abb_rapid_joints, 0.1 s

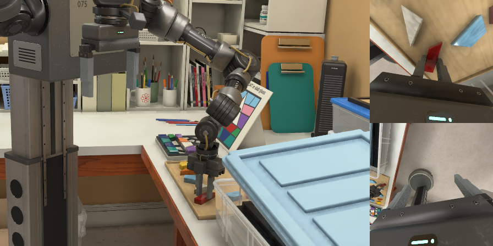R joints 134 39 -128 102 -75 30 146, 512 -348 468, 0 0 -100, 0 -100 0, 110. L joints 58 35 -101 105 -66 -33 68, 368 232 31, 0 0 -100, 100 3 0, 28. Torso joints 880. Base. Camera 1233 -1107 673, -56 79 -25, 81 59 5
T_ROB_R: MoveAbsJ [133.6,39.2,-128.3,102.2,-75.4,30.0,145.7], vmax, fine, tool0;
T_ROB_R: g_MoveTo 110.0;
T_ROB_L: MoveAbsJ [57.6,35.3,-101.4,105.4,-66.3,-33.3,67.6], vmax, fine, tool0;
T_ROB_L: g_MoveTo 27.6;
Set_torso [879.7];
Set_base [0.0,0.0,0.0];

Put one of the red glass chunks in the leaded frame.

T_ROB_L: MoveAbsJ [57.6,35.3,-101.4,105.4,-66.3,-33.3,67.9], vmax, fine, tool0;
T_ROB_L: g_MoveTo 0.2;
Set_base [-0.1,0.0,0.0];
